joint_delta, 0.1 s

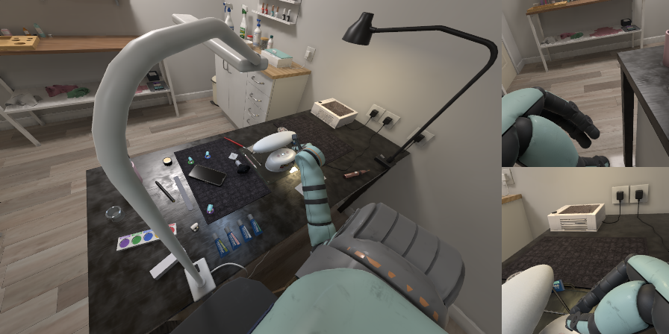R joints 5 17 40 118 17 -82 112, 404 -593 118, 76 -15 -63, -20 -98 0, 0, tips 13 34 105, 14 44 106, 5 37 62. L joints 5 23 26 127 86 -102 56, 418 311 117, 10 -56 -82, -99 -17 0, 17, tips 13 -24 104, 20 -54 105, 6 -54 106. Torso joints 209. Base. Head -40 41. Camera 142 -55 579, 46 -49 -74, -64 -76 11

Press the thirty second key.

R543523491447507435483500t500505498i500496498m500500498 L499500500501501500501501t500500500m500499499 B500500500 E501500
